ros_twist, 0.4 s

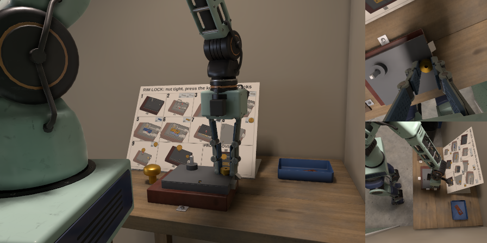R 387 -240 80, 0 0 -100, -34 -94 0, 25. Base. Camera -299 -247 304, 97 15 -16, 15 -99 -5

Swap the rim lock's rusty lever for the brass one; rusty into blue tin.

twist: {linear: {x: 0.000, y: 0.000, z: -0.001}, angular: {x: 0.00, y: 0.00, z: -2.00}}
gripper: {position: 0.014}
cmd_vel: {linear: {x: 0.000, y: 0.000}, angular: {z: 0.000}}
